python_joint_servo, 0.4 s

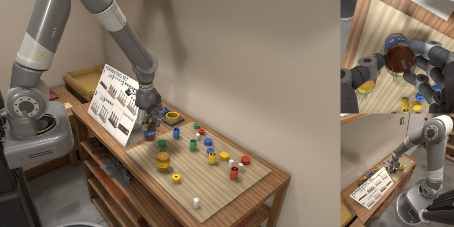R joints 6 21 12 127 -15 35 -34, 484 48 157, 4 3 -100, 81 59 5, 49, tips 0 -32 174, 30 26 176, 0 40 178, -30 22 175. Torso joints 810. Base. Camera 140 -897 796, 37 78 -50, 91 -42 1
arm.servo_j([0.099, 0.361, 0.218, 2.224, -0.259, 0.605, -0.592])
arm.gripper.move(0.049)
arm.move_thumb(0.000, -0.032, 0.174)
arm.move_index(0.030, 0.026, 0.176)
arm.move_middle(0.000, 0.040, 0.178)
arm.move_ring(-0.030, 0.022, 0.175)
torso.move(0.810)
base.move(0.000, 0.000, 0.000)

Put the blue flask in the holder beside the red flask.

arm.servo_j([0.031, 0.395, 0.228, 1.982, -0.322, 0.849, -0.592])
arm.gripper.move(0.034)
arm.move_thumb(0.000, -0.002, 0.162)
arm.move_index(0.030, 0.013, 0.172)
arm.move_middle(0.000, 0.009, 0.170)
arm.move_ring(-0.030, 0.015, 0.173)
